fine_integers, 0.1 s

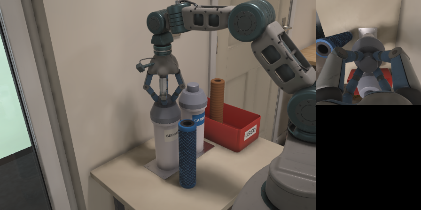R 544 -183 291, 0 0 -100, 51 -86 0, 38, tips 0 -28 156, 28 0 156, 0 28 156, -28 0 156. Camera 6 592 716, 53 -73 -43, -82 -57 -5
54354,-18341,29103,30273,8253,-26,3777,0,-2830,15573,2843,0,15624,0,2846,15612,-2835,0,15624

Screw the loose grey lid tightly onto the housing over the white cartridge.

54353,-18350,29197,31372,824,-9,2300,0,-702,14487,-599,0,13650,0,-551,13635,567,0,13647
